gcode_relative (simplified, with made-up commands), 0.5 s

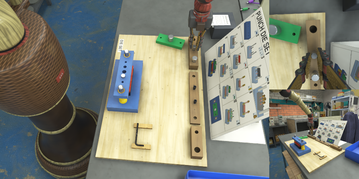R 722 340 946, 1 0 -100, 98 18 1, 16. Base. Camera 713 -472 1774, -19 51 -84, 96 28 -5

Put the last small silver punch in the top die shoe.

G91 G1 X-9.3 Y-7.4 Z58.5 A0.0 B0.0 C0.0 S7.5
